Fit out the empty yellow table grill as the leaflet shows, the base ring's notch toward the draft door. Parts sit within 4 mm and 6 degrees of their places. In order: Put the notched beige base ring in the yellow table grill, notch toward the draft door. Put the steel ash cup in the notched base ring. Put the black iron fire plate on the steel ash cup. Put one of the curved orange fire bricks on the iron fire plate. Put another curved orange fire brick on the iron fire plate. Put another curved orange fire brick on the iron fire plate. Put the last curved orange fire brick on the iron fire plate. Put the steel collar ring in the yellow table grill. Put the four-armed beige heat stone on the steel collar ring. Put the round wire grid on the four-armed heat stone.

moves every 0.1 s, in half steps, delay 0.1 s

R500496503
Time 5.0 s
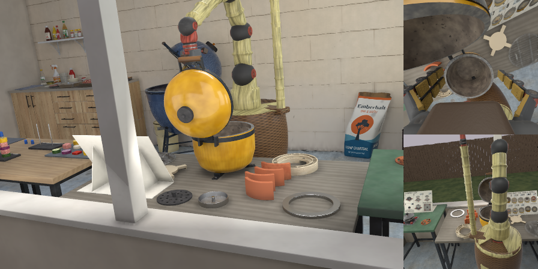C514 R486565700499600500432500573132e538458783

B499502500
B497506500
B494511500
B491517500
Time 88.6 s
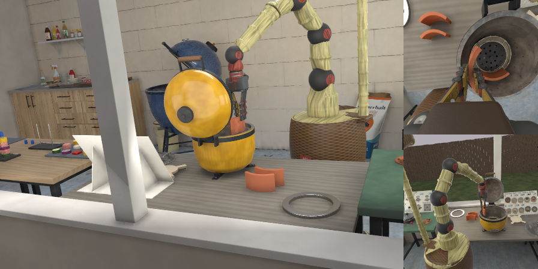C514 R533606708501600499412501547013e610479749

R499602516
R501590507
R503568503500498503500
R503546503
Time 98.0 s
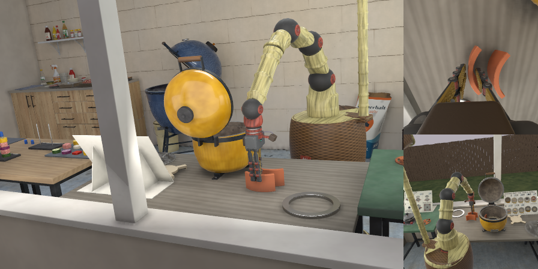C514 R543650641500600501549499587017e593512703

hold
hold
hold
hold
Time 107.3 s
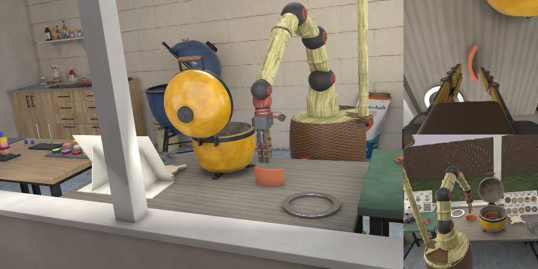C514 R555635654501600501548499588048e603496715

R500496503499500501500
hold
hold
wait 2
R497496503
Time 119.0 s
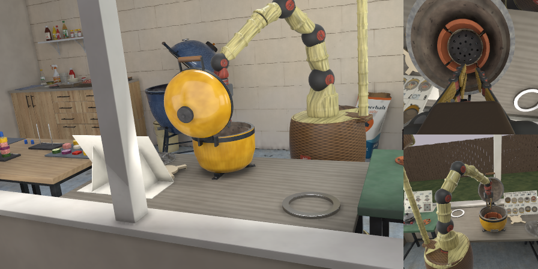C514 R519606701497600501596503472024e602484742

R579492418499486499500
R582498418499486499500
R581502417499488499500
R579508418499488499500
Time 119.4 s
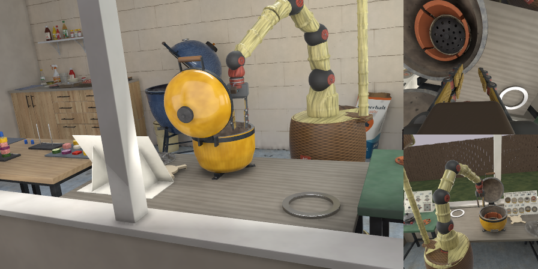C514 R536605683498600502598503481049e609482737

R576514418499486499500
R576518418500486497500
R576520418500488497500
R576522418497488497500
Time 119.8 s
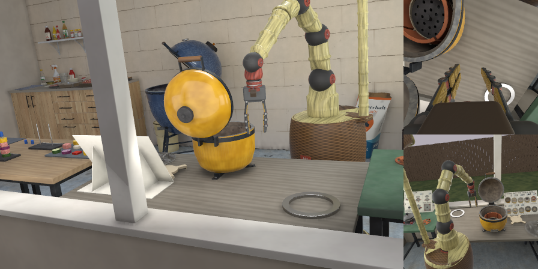C514 R550608668498600502599503490056e612483732

R575526419497488497500
R572526419497486497500
R572528419497486497500
R572532419497488497500
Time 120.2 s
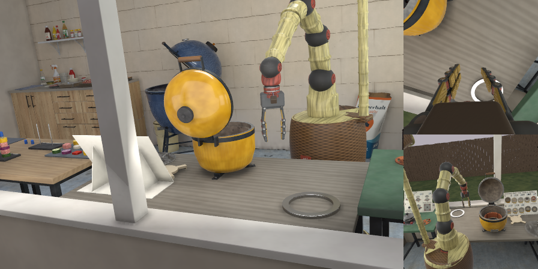C514 R567614648499600502600501500056e616487720

R571532418497488500500
R571534418497488500500
R572534419497488497500
R571536421497488497500
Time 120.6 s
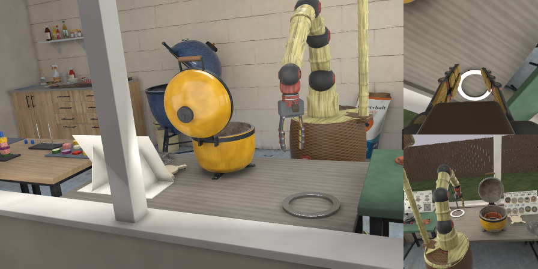C514 R582622631499600501600501509056e619494708

R569538419499486499500
R566542419499486499500
R565548421497488497500
R562554426496490499500
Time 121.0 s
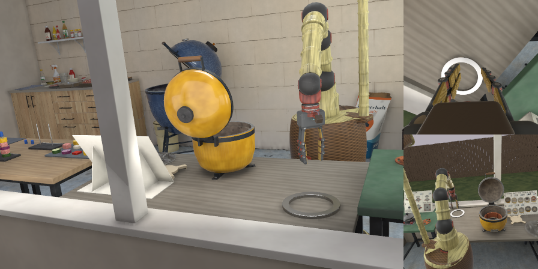C514 R597630613499600502598500518056e623503694

R551562441497490500500
R538566456497492500500
R520560477
R508544492
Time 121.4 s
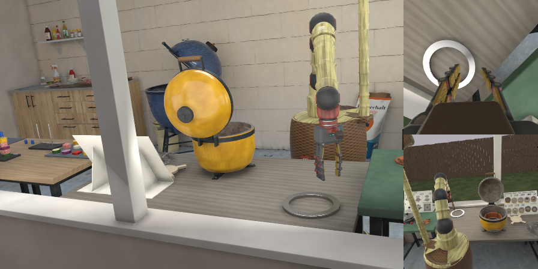C514 R607643601499600501597500524056e626513684

R501522501
R500506503
hold
hold
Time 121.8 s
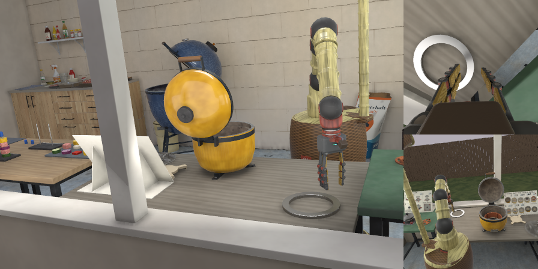C514 R607648601500600500597500524056e626515683

hold
hold
R497496506
hold
hold
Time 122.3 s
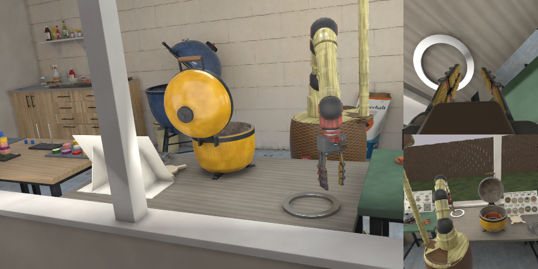C514 R607648601500600500597500524056e626515683

R500496503
hold
R500500503
R500512500
R500530500
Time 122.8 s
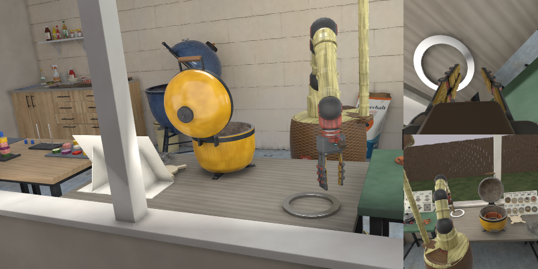C514 R607649601500600500597500524056e626516683

R500546500
R501554501
R500548500
R500538503
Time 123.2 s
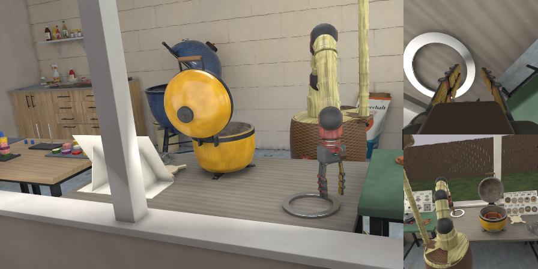C514 R607660600500600501597500524056e625523679

R500520503
hold
R501498504500500500490
R501498504500500500490
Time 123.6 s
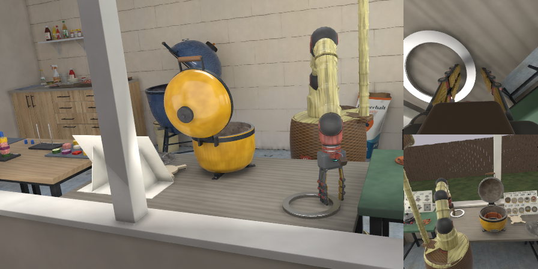C514 R607663600500600500597500524056e625524678

R500498503500500500490
hold
hold
R501498504500500500460
R501500504500500500460
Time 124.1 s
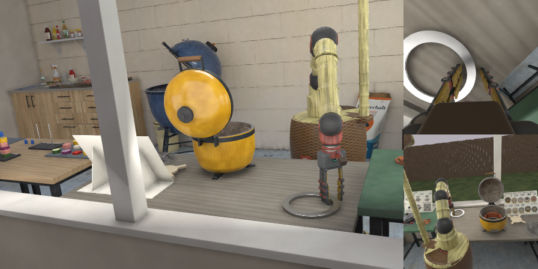C514 R607663600500600500597500524041e625524678

R500500503501498499460
hold
R500498503500500500500
hold
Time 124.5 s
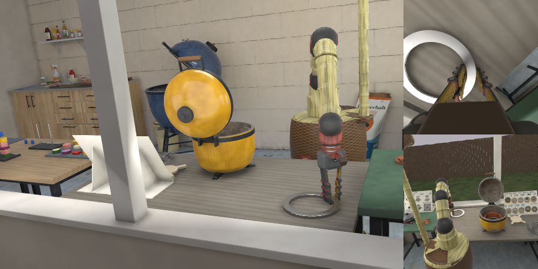C514 R607663600500600500597500525027e624524678

hold
hold
hold
R500484503
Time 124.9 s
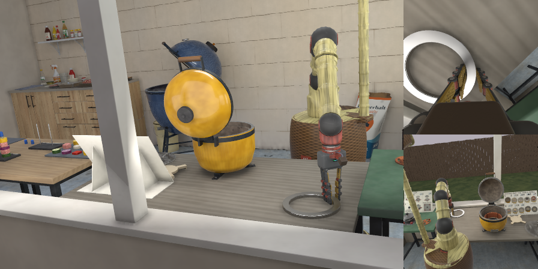C514 R607663600500600500597500525026e625524678

R500466503
R499436507
R494412514
R490398535
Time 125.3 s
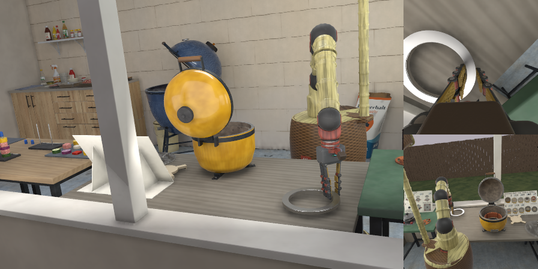C514 R607654602501600500597499524026e625517682

R483400557
R477410574
R472422582499500504500
R469432588500500506500
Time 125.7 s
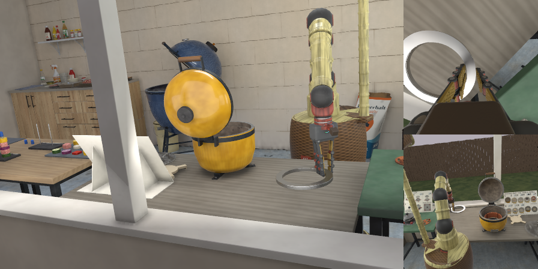C514 R602636616501600499597500524026e625502697

R467434589
R466436591501498504500
R465438592
R460442593
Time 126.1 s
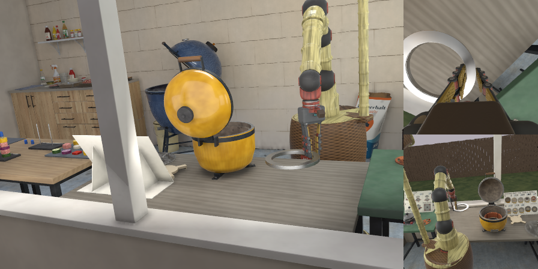C514 R595624634500600499597501525026e625490713

R458444593500500506500
R455448593
R452450593500500506500
R448454592
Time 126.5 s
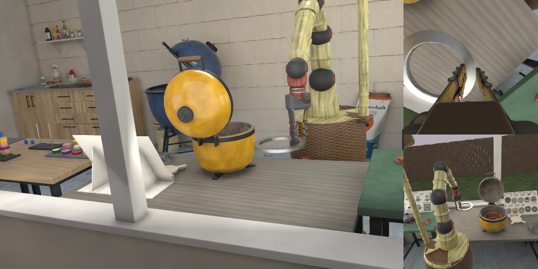C514 R586614653498600498597502525026e626482729

R445456592500500506500
R443460591500502506500
R442462592
R439468592501504504500
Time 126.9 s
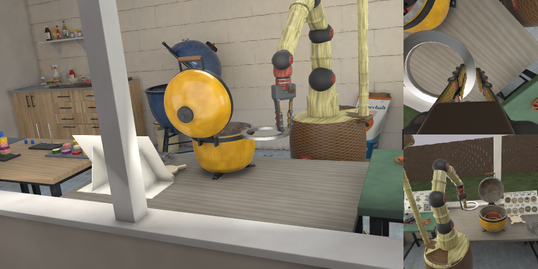C514 R575607672498600498597503524026e627477743

R436472592500504506500
R434476592500504506500
R432478591499504504500
R431482592500504503500
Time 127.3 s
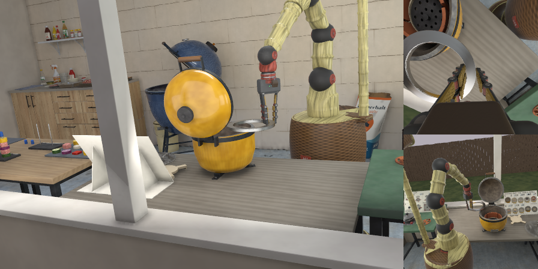C514 R562603690497600497598503522026e628475751

R429486591501504504500
R428494589
R426500588
R428512586503498503500
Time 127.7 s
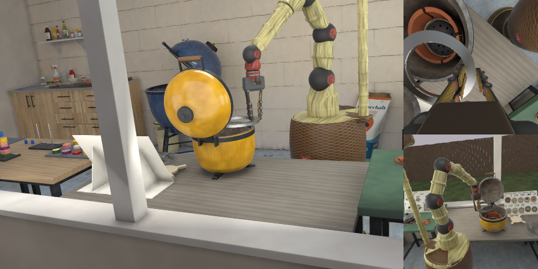C514 R547603709498600497598503520026e624475755

R432524582503496503500
R443544571503494503500
R458556554504494504500
R475564534
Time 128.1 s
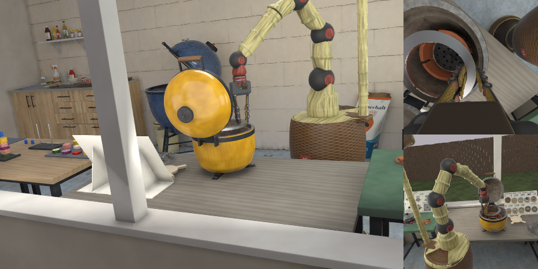C514 R536612723499600498597501524026e613478755

R486562517
R496552507500498506500
R501538501
R501518499
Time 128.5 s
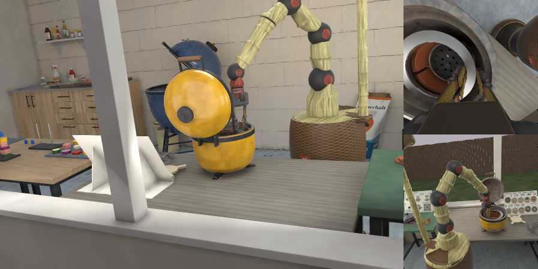C514 R534624725498600500597502525026e606482753

hold
R500494500
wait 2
R501494501499500504500
R501496501
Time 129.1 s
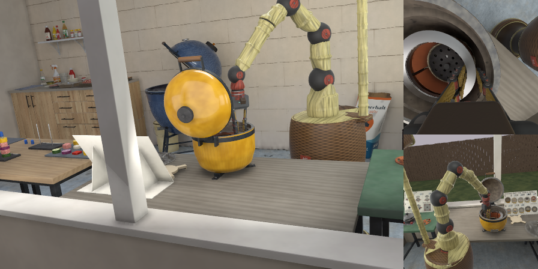C514 R534625725498600500597502525026e606483752

R503500500
R503504500500500503500
R501504499
R501504499499500501500
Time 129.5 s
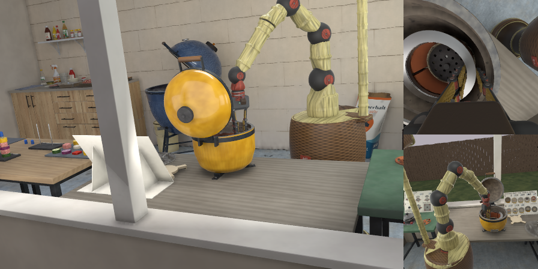C514 R534626725498600500597502525026e605484752

R503504500
R503504503
R501504501
R501504501
